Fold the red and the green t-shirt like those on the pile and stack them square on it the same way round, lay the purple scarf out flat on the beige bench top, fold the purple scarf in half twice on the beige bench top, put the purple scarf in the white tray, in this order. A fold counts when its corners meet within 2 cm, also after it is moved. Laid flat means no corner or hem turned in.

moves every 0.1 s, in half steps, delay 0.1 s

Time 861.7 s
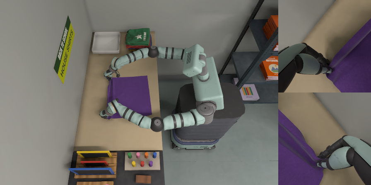C559 R438828479510599500401510499000t513534605i520543606m503541605e524785513 L439828397511599500599489500000t513463605i520456606m505460605e525784366

Rt500485500i498514499m501513499 Lt499518499i498485499m499484500
Rt500493500i499507500m501506500 Lt500508500i499493500m499494500
Rt500498500i499503500m500503500 Lt500502500i499499500
R504496499 Lm500501500
Ri500499500
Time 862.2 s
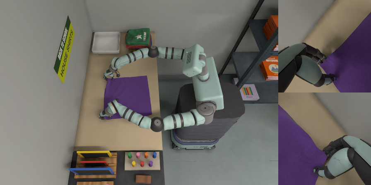C559 R438828480510599500401510499027t513520604i517559605m504559605e524785513 L439828397511599499599489501027t513480604i518441606m503441605e525784366

Li500501500
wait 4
R503496499501500504500 L502496501501500504500
R501498498499500508500 L499498502501500511500
R498498499500500513500 L497498501499500515500
R496496501499500516500 L496496501501500517500
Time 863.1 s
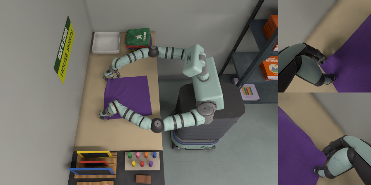C559 R437828479506600500400506499026t513520604i518558605m503559605e525785514 L438828397506600500600494500026t513480604i517441606m503441605e526785364

R496496501499502516500 L494496500502500518500
R494496500501502517500 L494496500501500517500
R492496499501500517500 L492496499501500517500
R489496501501500517500 L489494501501500517500
R487494500501500517500 L489494501501500517500
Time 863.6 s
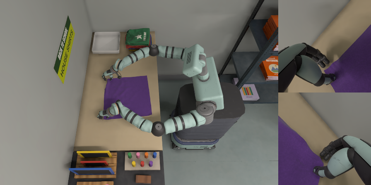C559 R433828479488599500401488500026t513520604i518558605m503559605e526788519 L434828397488599500599512501026t513480604i517441606m503441605e527787359

R487494500499500515500 L487496500499500515500
R487494500499500515500 L487496500499500515500
R487494500500498513500 L487494502500500513500
R487492500501498511500 L485490501501500511500
R487488500499500508500 L487486500501500509500
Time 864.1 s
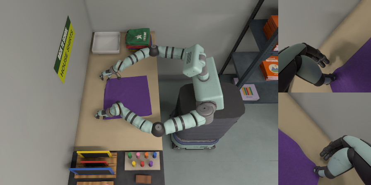C559 R428827479476597500403476499026t513520604i518558605m503559605e526789518 L428827397476597500597524501026t513480604i517441606m503441605e527788360

R491486501500502506500 L492484499500500506500
R496484499501500504500 L496484501
R500482500499500502500 L500482500
R504482501498500499500 L504482499
R504480501501500498500 L506482500501500498500
